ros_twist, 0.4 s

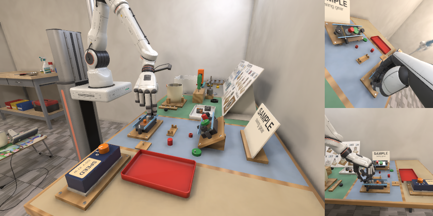R 492 -159 71, 0 0 -100, 29 -96 0, 17, tips 23 44 177, 34 82 178, 9 84 179, -14 57 94, -30 55 85. Base. Camera 774 -805 340, -31 89 -34, 95 32 -3

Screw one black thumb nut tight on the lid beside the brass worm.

twist: {linear: {x: 0.004, y: 0.001, z: -0.002}, angular: {x: 0.01, y: 0.01, z: -1.77}}
gripper: {position: 0.000}
thumb: {thumb_x: 0.004, thumb_y: 0.026, thumb_z: -0.005}
index: {index_x: -0.001, index_y: -0.007, index_z: -0.004}
middle: {middle_x: 0.000, middle_y: -0.007, middle_z: -0.006}
ring: {ring_x: 0.000, ring_y: 0.003, ring_z: -0.008}
little: {little_x: -0.001, little_y: 0.002, little_z: -0.008}
cmd_vel: {linear: {x: 0.000, y: 0.000}, angular: {z: 0.000}}
